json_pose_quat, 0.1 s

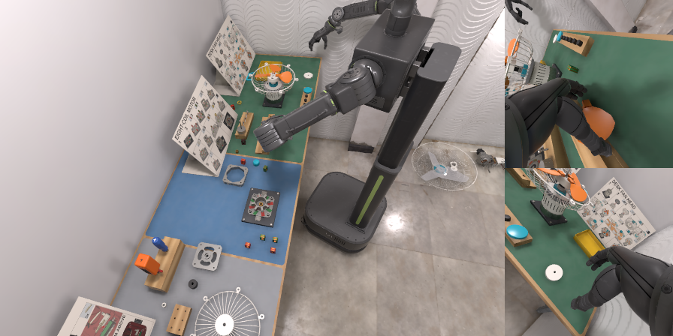R 504 -439 159, 1 0 -100, 82 57 1, 64, tips 12 1 105, 20 78 105, 5 78 105, -8 34 56, -18 33 51. L 409 162 30, 23 18 -96, -20 97 13, 81, tips 12 16 100, 18 -94 101, 4 -95 103, -11 -95 99, -24 -92 82. Base. Camera -112 943 1127, 39 -42 -82, -82 -57 -9
{"right": {"position": [0.504, -0.439, 0.159], "rotation": [0.002, 0.462, 0.887, 0.003], "gripper": 0.064, "thumb": [0.012, 0.001, 0.105], "index": [0.020, 0.078, 0.105], "middle": [0.005, 0.078, 0.105], "ring": [-0.008, 0.034, 0.056], "little": [-0.018, 0.033, 0.051]}, "left": {"position": [0.409, 0.162, 0.030], "rotation": [0.125, -0.091, 0.985, 0.078], "gripper": 0.081, "thumb": [0.012, 0.016, 0.100], "index": [0.018, -0.094, 0.101], "middle": [0.004, -0.095, 0.103], "ring": [-0.011, -0.095, 0.099], "little": [-0.024, -0.092, 0.082]}, "base": [0.000, 0.000, 0.000]}

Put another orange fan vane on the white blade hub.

{"right": {"position": [0.504, -0.440, 0.159], "rotation": [0.003, 0.462, 0.887, 0.003], "ring": [-0.009, 0.034, 0.055], "little": [-0.018, 0.034, 0.050]}, "left": {"position": [0.411, 0.164, 0.022], "rotation": [0.126, -0.092, 0.985, 0.078], "middle": [0.004, -0.094, 0.103]}}
